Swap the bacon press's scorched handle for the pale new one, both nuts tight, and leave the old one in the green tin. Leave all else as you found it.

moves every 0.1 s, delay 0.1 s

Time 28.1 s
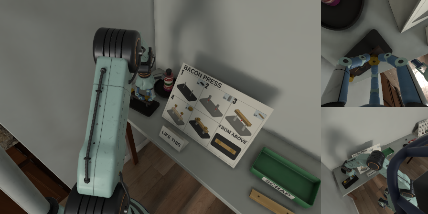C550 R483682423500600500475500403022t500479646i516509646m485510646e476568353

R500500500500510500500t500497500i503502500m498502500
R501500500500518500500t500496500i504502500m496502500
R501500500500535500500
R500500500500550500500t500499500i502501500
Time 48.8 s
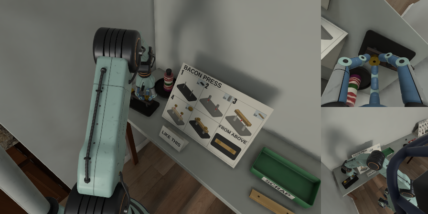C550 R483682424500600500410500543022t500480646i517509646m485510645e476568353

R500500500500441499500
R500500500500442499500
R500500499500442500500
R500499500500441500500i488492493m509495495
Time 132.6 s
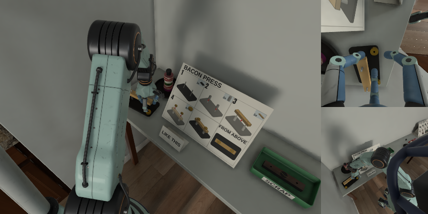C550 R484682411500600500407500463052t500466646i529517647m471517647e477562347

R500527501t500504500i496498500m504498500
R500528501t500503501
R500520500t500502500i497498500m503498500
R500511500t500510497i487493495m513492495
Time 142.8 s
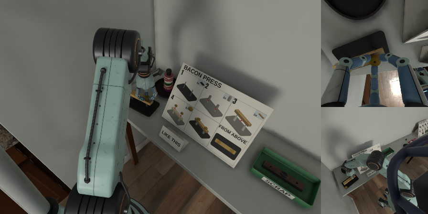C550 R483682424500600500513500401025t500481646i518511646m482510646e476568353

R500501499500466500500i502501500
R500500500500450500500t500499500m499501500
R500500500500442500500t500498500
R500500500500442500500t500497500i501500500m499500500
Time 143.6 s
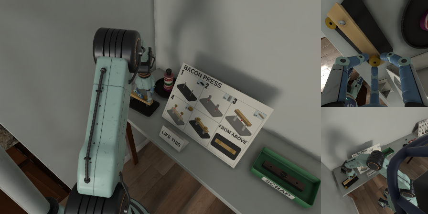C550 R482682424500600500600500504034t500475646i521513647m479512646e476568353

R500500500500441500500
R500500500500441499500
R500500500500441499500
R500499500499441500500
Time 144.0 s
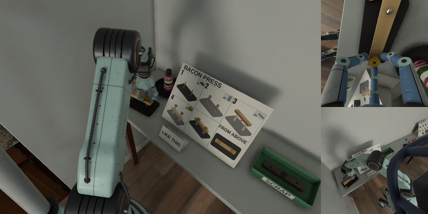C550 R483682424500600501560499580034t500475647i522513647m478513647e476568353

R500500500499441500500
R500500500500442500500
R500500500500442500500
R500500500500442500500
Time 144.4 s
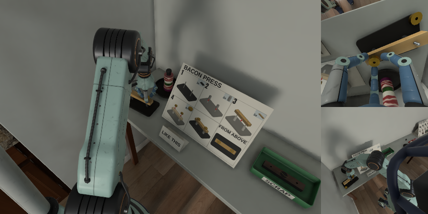C550 R482682424500600500486500599034t500475647i522513647m478513647e476568353

R500500500500441500500
R500500500500441500500
R500500500500441499500
R500500500500442499500
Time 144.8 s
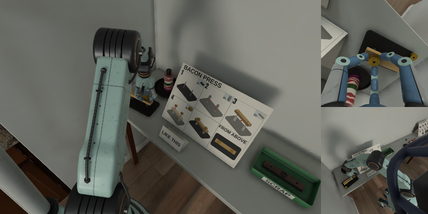C550 R483682424500600500409499542034t500475647i522513647m478513647e476568353

R500500500500441500500
R500500500500442500500
R500500500500441500500
R500500500500441500500
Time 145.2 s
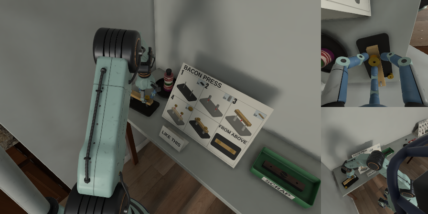C550 R483682424500600500406500466034t500475647i522513647m478513647e476568353

R500500500500442500500
R500499500500446500500
R500500500500466500500
R500500500
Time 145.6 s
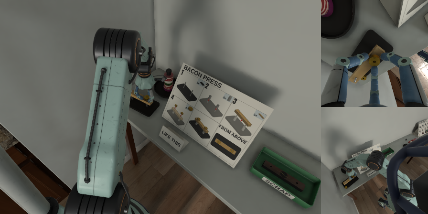C550 R483682424500600500465500406034t500475647i522513647m478513647e476568353

R500500500500498500500
hold
hold
R500500500500501500500t500505500i495497500m504498500
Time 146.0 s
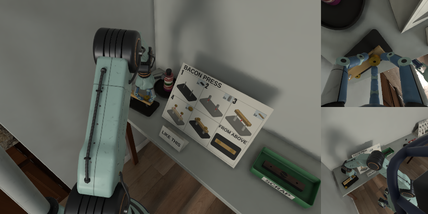C550 R483682424500600500476500403034t500475647i522513647m478513647e476568353

hold
R500500500500501500500t500506500i495497500m504497500
R500500500500503500500t500506500i495497500m504497500
R500500500500508500500t500501500i499499500m504497500
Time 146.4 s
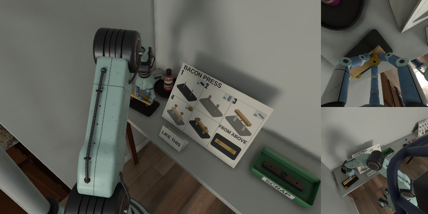C550 R483682424500600500474500403026t500479647i518511647m482510647e476568353

R500500500500516500500t500502499i497498499m501500500
R500500499500534500500t500506497i492495496m506497497
R500500500500550500500t500511495i486493493m510494494
R500500500500557500500t500514494i484491492m513492493
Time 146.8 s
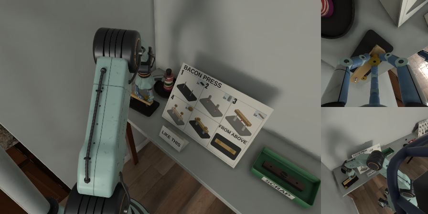C550 R483682424500600500447500415024t500480647i518510648m483510647e476568353

R500500500500559500500
R500500499500559500500i485491492
R500499499500559500500t500512495
R499499499500559500500
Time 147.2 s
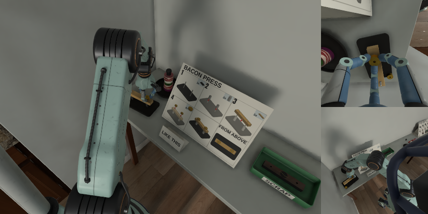C550 R483682424500600500400500496022t500481647i516510647m484509646e476568353

R499500500500560500500
R499500500500559500500
R499499499500559500500
R499500499500558501500i487490492
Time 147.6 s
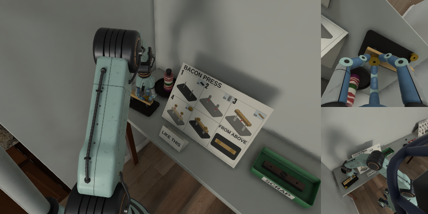C550 R483682424500600500435500576022t500481647i516510647m484508646e476568353

R499500500500559501500
R499499500500559500500
R499499500500560500500
R499500500501559500500
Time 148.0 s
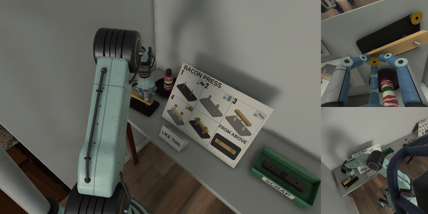C550 R483682424500600500519500598022t500481647i516510647m484509646e476569353

R499500500501558500500
R499499500500558500500
R499499500500560501500
R499500500501559500500
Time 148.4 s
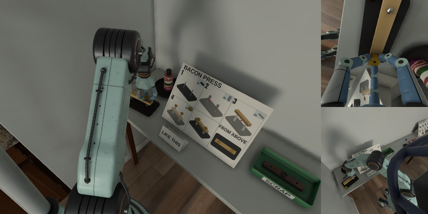C550 R483682423500600500582500557022t500481647i516510647m484509646e476569353

R499500500501559500500
R499499500500559500500
R500499501500560500500i487488492
R500500501500560500500
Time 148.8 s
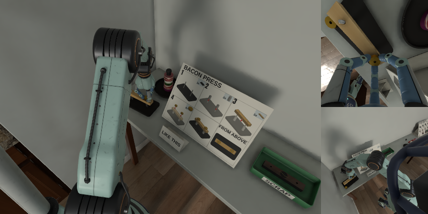C550 R483682423500600500596500472022t500481647i517510647m484510646e476568353

R500500500501559500500
R500500500501558500500
R500500500500555500500
R500499500500534500500
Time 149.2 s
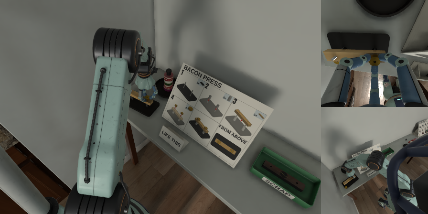C550 R482682424500600500537500407022t500481647i517510647m485509646e476568353

R500499500500512500500i485490492
Rt500510496i487492494m509493495
Rt500509496i489493495m506494496
hold
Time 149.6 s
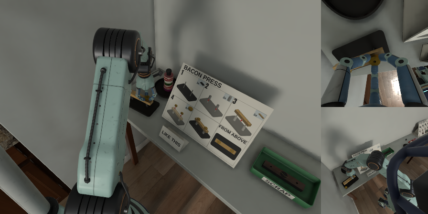C550 R482682424500600500508500400022t500481647i517510647m485509646e476568353

Ri489492494
R500500500t500505498i495496497m504497498
R500500500500499500500t500501500i500499500m501500500
R500500500500494500500t500498500i502501500m498501500
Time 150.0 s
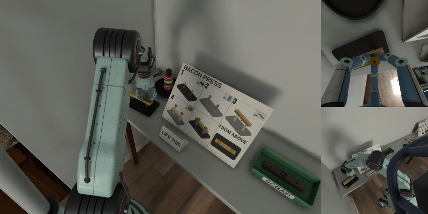C550 R482682424500600500508500400023t500481647i518510647m484509646e476568353

R500500500500487500500t500496500i504502500m497502500
R500500500500474500500t500494500i505503500m495503500
R500500500500457500500t500495499i504502499
R500500500500446500500i502501499
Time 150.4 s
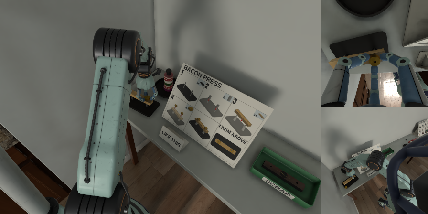C550 R482682424500600500530500405030t500477647i521512647m481511646e476568353

R500500500500441500500t500500499
R500500500500442500500
R500500500500441500500i499500500
R500500500500441500500
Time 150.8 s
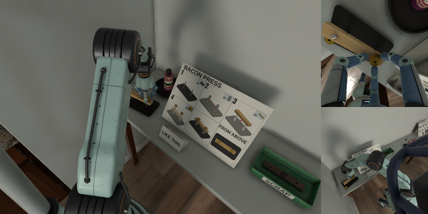C550 R482682424500600500595500470035t500474646i523513646m478513647e476568353

R500500500500441500500
R500500500500442500500
R501500500500442500500
R501500500500441500500
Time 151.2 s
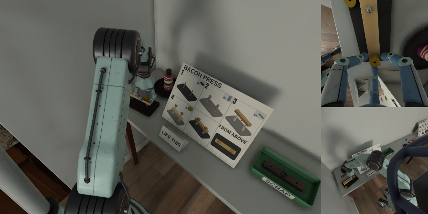C550 R482682424500600500584500555035t500475646i522513646m478513647e476568353

R500500500500441499500
R500500500500442499500
R499500500499441500500
R500500500499441500500
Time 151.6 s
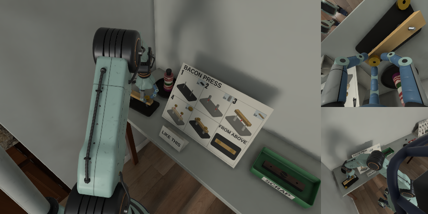C550 R483682424500600500509500600035t500475646i522513646m478513647e476568353

R500500500500442500500
R500500500500442500500
R500500500500441500500
R500500500500441500500
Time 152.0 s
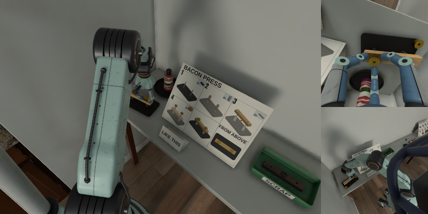C550 R483682424500600500429500570035t500475646i522513646m478513647e476568353

R500500500500441500500
R500500500500441500500
R500500500500441499500
R500500500500442499500
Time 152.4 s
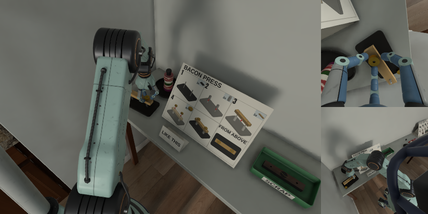C550 R483682424500600500401500488035t500475646i522513646m478513647e476568353

R500500500500442500500
R500500500500441500500
R500500500500441500500
R500500500500455500500
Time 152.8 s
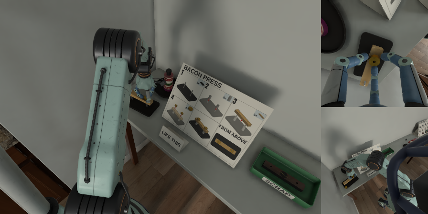C550 R483682424500600500447500415035t500475646i522513646m478513647e476568353

R500500500500479500500
hold
hold
Rt500505500i496497500m504498500
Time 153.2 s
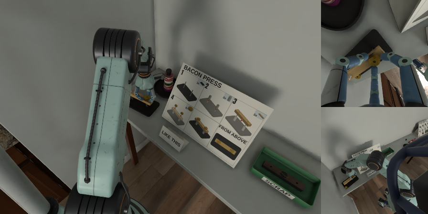C550 R483682424500600500474500403035t500475646i522513646m478513647e476568353

R500500500500501500500t500510500i492495500
Ri495496500m504497500
R501500500500502500500t500502500i496498500m504497500
R500500500500508500500t500498500i501500500m504497500
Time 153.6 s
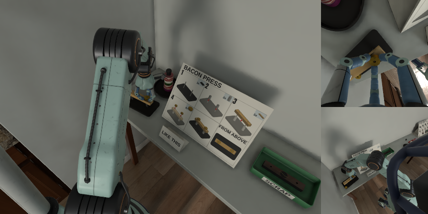C550 R483682424500600500472500404025t500481647i518511647m482510647e476568353

R500500500500517500500t500503499i497498499m502499499
R500500500500533500500t500509497i492495496m506496496
R500500500500550500500t500512496i488494494m508495495
R500500500500557500500i488494494m509494495
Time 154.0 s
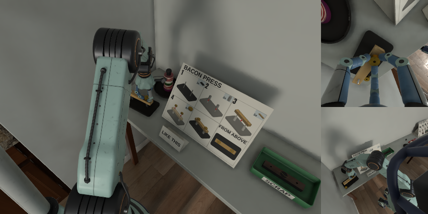C550 R483682424500600500430500428023t500481647i518510647m484510646e476568353

R500500500500558500500t500511495i487493494m510493495
R500500499500559500500t500512495i486492493m511492494
R499500499500559500500i486491493m512492494
R499500500500558500500
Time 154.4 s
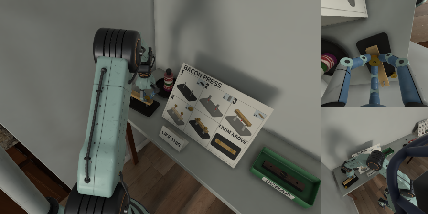C550 R483682424500600500400500508022t500481647i517510646m483509646e476568353

R500500500500559500500
R500500500501559500500
R500500500501559500500
R499500500500559501500
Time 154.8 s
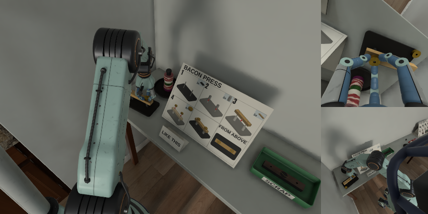C550 R483682424501600500435500576022t500482647i517510646m484510646e476568353

R499500500500559501500
R500500500500559500500
R500500500500559500500
R500500500501559500500
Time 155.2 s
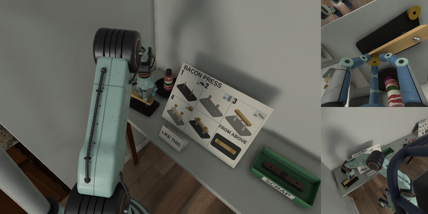C550 R483682423500600500530500595022t500482647i517510647m484510646e476569353

R500500500501558500500
R500500500500559500500
R500500500500559500500
R500500500500559500500
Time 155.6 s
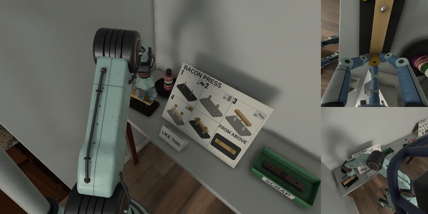C550 R483682423500600500588500547022t500482647i517510647m484510646e476569353

R500500500500558500500
R500500500500558500500
R500500500501558500500
R500500500501559500500
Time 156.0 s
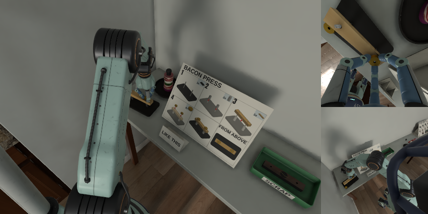C550 R483682424500600500588500452022t500482647i517510647m484510646e476569353

R500500500500559500500
R500500500500559500500
R500500500500555500500
R500500500500535500500m511491494
